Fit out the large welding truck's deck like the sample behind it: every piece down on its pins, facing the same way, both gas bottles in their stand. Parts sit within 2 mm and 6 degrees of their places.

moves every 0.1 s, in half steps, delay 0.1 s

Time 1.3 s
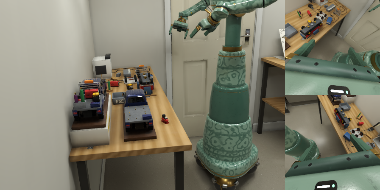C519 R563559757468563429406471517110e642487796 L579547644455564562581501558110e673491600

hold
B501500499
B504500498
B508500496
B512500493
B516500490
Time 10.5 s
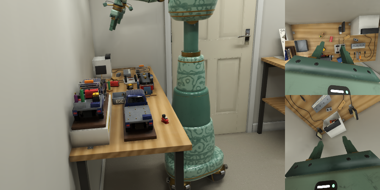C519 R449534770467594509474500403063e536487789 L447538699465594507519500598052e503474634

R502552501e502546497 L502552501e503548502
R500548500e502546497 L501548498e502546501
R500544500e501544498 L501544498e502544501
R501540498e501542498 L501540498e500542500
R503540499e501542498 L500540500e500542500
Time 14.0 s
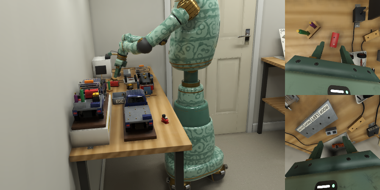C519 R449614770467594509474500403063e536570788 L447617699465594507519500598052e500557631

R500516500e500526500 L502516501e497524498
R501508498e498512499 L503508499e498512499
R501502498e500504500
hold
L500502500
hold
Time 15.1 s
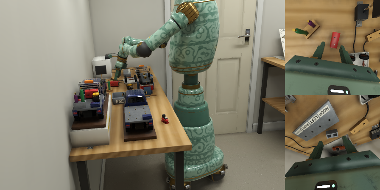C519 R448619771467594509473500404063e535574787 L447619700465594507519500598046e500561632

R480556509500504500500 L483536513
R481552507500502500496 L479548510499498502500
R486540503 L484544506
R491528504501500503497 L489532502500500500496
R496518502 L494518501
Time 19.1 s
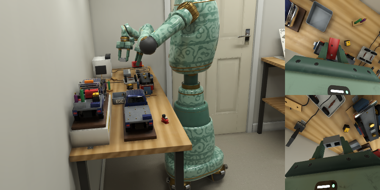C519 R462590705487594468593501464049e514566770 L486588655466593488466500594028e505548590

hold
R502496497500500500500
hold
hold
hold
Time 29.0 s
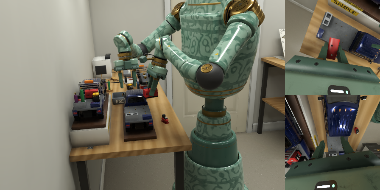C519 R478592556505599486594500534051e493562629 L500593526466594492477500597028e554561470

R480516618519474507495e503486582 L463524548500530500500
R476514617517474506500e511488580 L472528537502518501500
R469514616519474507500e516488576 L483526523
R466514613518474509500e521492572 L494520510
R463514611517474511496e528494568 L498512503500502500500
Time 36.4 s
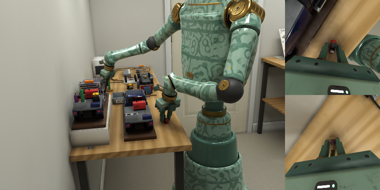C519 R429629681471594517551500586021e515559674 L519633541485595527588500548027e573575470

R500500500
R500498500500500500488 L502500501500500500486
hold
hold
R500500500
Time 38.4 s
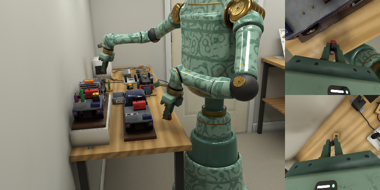C519 R431597673469594515545500589012e517545686 L520621522473595517551499586017e584569459

R529476398499478497500e499504497 L506488442498436499500
R531490392500472500500e498514492 L506488442500438500500
R532494390500468500500e494518487 L505486444499438502500
R535496389498466499500e488522481 L508486443497436501500
R534494387498466499500e486526474 L508488443498436499500
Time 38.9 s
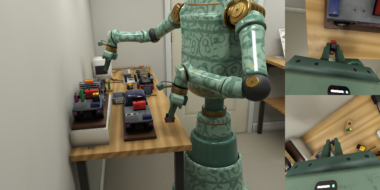C519 R439593645466594507521500598012e516548683 L522617507469595499494499600017e591569456

R533494388498468499500e480528468 L508490443500436500500
R533494388498468499500e477530462 L508488443500436500500
R533496388500466500500e475532458 L510488443498436499500
R532494390500466500500e472530451 L510488440498436499500
R533494391500468500500e470530446 L510488435500440500500
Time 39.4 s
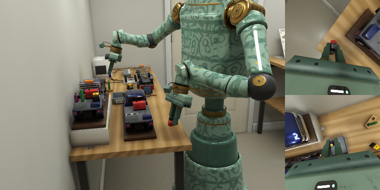C519 R448592615466594497490500599012e510556672 L524615491475595482439499579017e594568455

R533492391498468499500e472530440 L511486434500448500500
R533494391498466499500 L511490445498466499500
R533494391500466500500 L507492459498484499500
R533494391500468500500 L503494481
R533492391500468500500e475522420 L502498494
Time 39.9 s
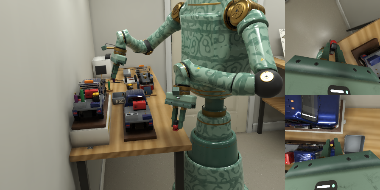C519 R457590585469594487460499592012e502563655 L526612478482595476420500559017e597564452

R535494392500468500500e480520416
R535494392498468499500e481514417
R536492390498468499500e485508415
R535492392500468500500e489506413
R535492392500466500500e492502412
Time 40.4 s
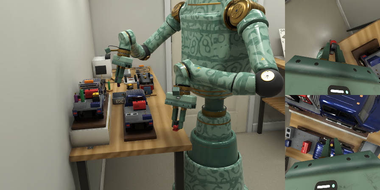C519 R466588556474594479435499576012e497566631 L526612478482595476420500560017e597564452

R535494392500468500500e496500412
R535494392497470501500e499496412
R535492392497474501500e505492411
R535492392497480501500e510488409
R533496395500484500500e514484410
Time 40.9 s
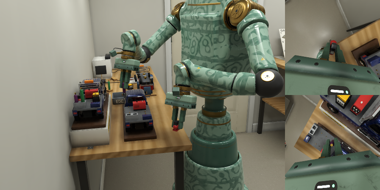C519 R476587526481594473418500557012e497564607 L526612478482595476420500560017e597564452

R529506405500490500500
R524516421497494501500
R516524449
R507528474
R503522492
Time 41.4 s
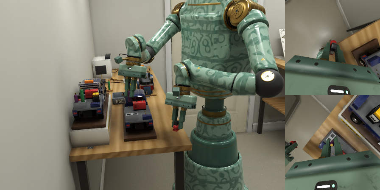C519 R481592508482594471414500552012e502562592 L526612478481595476420500560017e597564452

R501514498
R500506500500500500500
hold
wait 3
R498508499
R494520494
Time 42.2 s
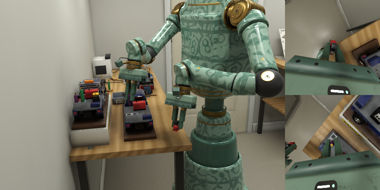C519 R481594508482594471414500552012e502562592 L526612478481595476420500560017e597564452

R490532489
R490538486
R494534491
R498526496
R500520500
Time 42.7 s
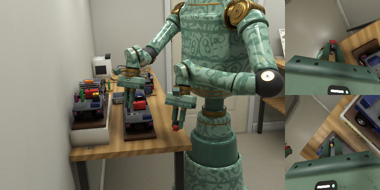C519 R479602505482594472414500552012e503563591 L526612478481595476420500560017e597564452

R500516500
R500514500
R500514500
R502512501
R502508501
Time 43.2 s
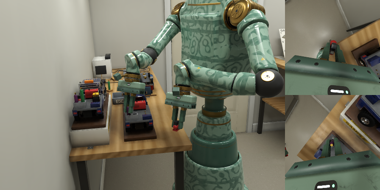C519 R479607505482594471414500552012e504564591 L526612478481595476420500560017e597564452

hold
R499504502
hold
hold
R500502500500500500512 L506494487
R500498500 L512486470500494500500
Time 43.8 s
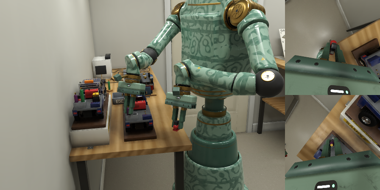C519 R479607505482594471414500552023e504564591 L527612477481595476420500560017e598563451

R502496501 L524476444500480500500
R502492501 L536466421500464500500
R502494501 L541462410500450500500
R500492500 L541462410500440500500e532448473
R502482504 L541462410498434499500
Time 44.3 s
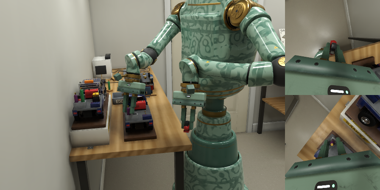C519 R479606505482594471414500552024e504564591 L535604457491595472404499527017e607550443

R506470509 L543462409498432499500
R508452517 L543462409498434499500
R508442529e492500516 L542462411498434499500
R499452554500502500500e491510537 L541462412498434499500
R489472578501504498500 L542462415498436499500
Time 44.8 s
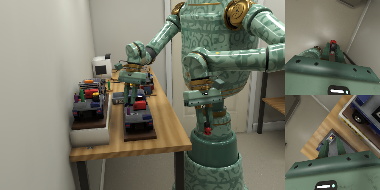C519 R480594512482594471415500552024e502564596 L547594433510595472406500466017e613535438

R480488596501506498500 L540460414498444499500
R475496603503510499503 L538462418500456500500
R474502604503512499500 L528472437499474502500
R471506605501514498500e495512589 L518482460497490501500
R470508607501514498500e503510589 L510490480498498499500
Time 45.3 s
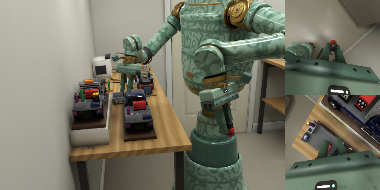C519 R474593538480594473420500560027e499568619 L555586414519595476423499437017e617526436

R470508607503514499503e505504589
R471508605503514499500e507498590
R473510603502514497500e510494589
R471510605502514497500e515490588
R471510605503514499503e519488586
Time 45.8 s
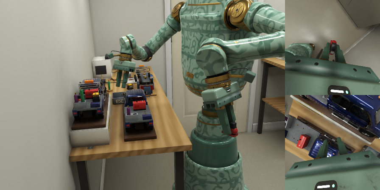C519 R466595566478595476428501569030e501568643 L555586413519595476423500436017e617525436

R471510605503514499500e523484583
R474510602501512498500e525480580
R472508596500510500500e527478574
R476508587502508501500e526478564
R483504565e519482545
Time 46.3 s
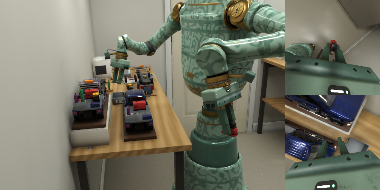C519 R459598592476595480436500577033e508563664 L555586414519595476423500437017e617525436

R490502541
R495502518
R498500506
hold
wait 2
B500496497
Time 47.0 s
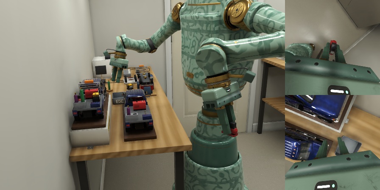C519 R457598598476595480436500577033e510561668 L555586414519595476423500437017e617525436

B500490491
B500482484
B499474478
B499467472
B499462467
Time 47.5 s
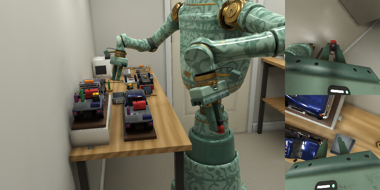C519 R456598613475595482440499580033e513561683 L544586424518595475419500441017e604525445

B499457462
B498451458
B497447454
B497444452
B497442449
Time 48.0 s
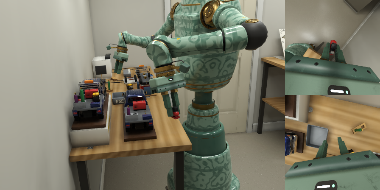C519 R456598657472595486453500588033e523561719 L514586457514595473411500454017e576525470

B497440448
B497440448
B498441449
B498443450
B497446453
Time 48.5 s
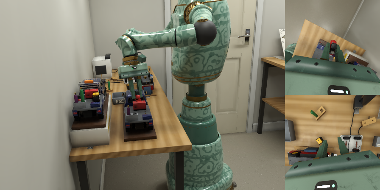C519 R466598712470595491471500596033e544561759 L484586504508595471404500472017e547526504

B497449456
B498454460
B499459465
B499465470
B499472476
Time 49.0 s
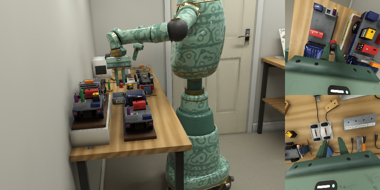C519 R481598753469595496486500599033e564561786 L468585545504595470401500487017e531525534

B500479482
R500498496500500500500 B500486488
B500493494
hold
hold
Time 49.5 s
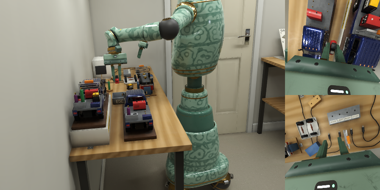C519 R487598766469595497491500600033e570561793 L464585559502595469400500492017e527525542

hold
hold
hold
hold
hold
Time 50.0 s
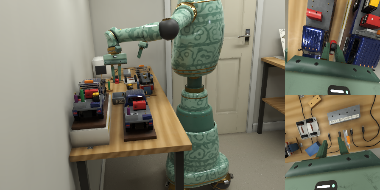C519 R487598765469595497491500600033e570561793 L464586558502595470400500492017e527525542

R507502511 L504502490
R513508527 L511504479
R524516548 L518506460
R532524565 L526510443
R531532567500498500500 L532516428
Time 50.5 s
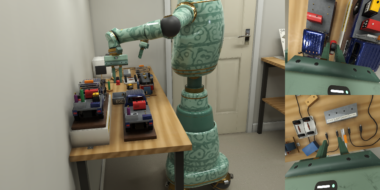C519 R491601773469595497491500600033e578558797 L466587552502595470400500492017e531517540

R520536558e537496505 L534518420
R508536536 L536524414500498500500
R501532517 L537528415
R497520505 L533530426
L525530442
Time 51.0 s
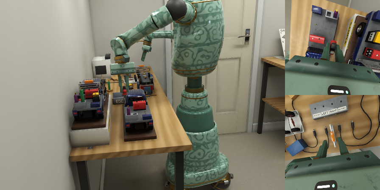C519 R494610784469595497490500599033e583559796 L476594530503595470400500491017e536503539

R500502500 L515530465
L509526482
L504518493
L501510498
hold
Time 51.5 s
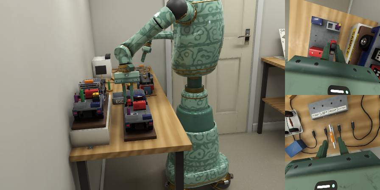C519 R494610784469595497490500599033e583559796 L478601523502595470400500491017e536505539

hold
hold
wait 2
R498510496500500500495 L501508498
R494522494500498500490 L502518494
R490534494 L500530488
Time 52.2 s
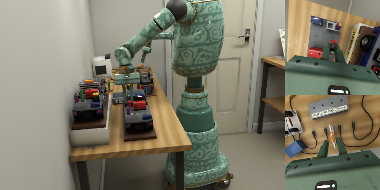C519 R493613783469595497489500599023e582560795 L479603522502595470400500491017e535507539

R489540495500500500497 L500536486
R489536498 L500534488502500501500
R491526499 L502528494
R496514500 L502520497500500500500
R498506499500500500488 L501514498
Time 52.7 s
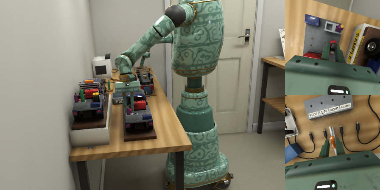C519 R491621782469595496489500599020e580565792 L479611520502595470400500491017e534513539

R500502500 L500510500
L500508500
L500504500
R502502501500500500497
hold
hold
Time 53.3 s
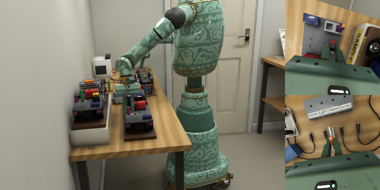C519 R491621782469595496489500599011e580565792 L479613520502595470400500491017e534515539

R500498500 L500500500500500500512
R500492500 L500496500
R500478500e501496503 L500494500
R500462496 L502492501
R501448477500502500500 L502494501
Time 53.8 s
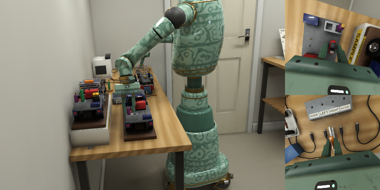C519 R491617782469595497489500599011e580563793 L478612520502595470400500491029e534514539

R496438457500504500500 L500492500
R494442439500510500500 L500484504
R494450427500518500500 L499470509
R496458424500522500500e462518481 L498446518
R495464426500522500500 L497430531
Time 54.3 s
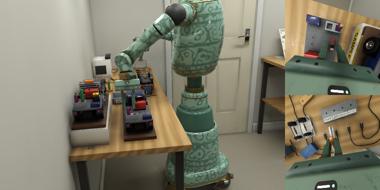C519 R490603766469595501501499600011e573563792 L478605522502595470400499491029e535508539

R493468425500522500500 L492438554500502500500
R493470425500522500500 L485454576500506500500
R493474425498522499500 L480472591501512498500
R495474426498522499500e441512463 L479486600501518498500
R495476426500522500500 L477496604500526500500
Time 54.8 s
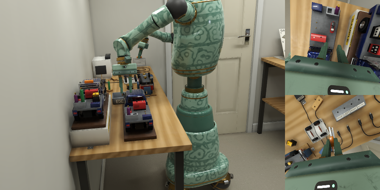C519 R488595746470595507521499598011e558567784 L474594543500595470400500500029e535506539

R495476426500520500500 L475500603500532500500
R493476425498518499500 L476504601500534500500
R493478425497516501500e426468479 L475506600500536500503
R496482438e436458493 L475508600500538500500
R500488460500504500500e454462497 L476510598500538500500
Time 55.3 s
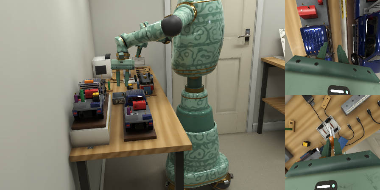C519 R486589726470595512535499594011e540562777 L468595570490595471405500531032e529527542

R500494481e475478498 L476508598499538502500
R500498496e493494500 L477510599499536502500e459568543
L477510599500536500500
L476508598500538500500
L477510597500538500500
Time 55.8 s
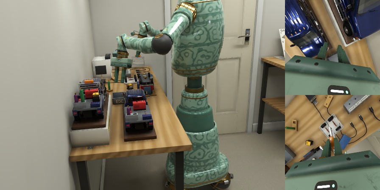C519 R486588724471595512536499593011e537559777 L461597596480595475421500562032e518546553

L477510599499536502500
L477510599499536502500
L477510599500536500503
L477510599502536501500
L477508599501538503500
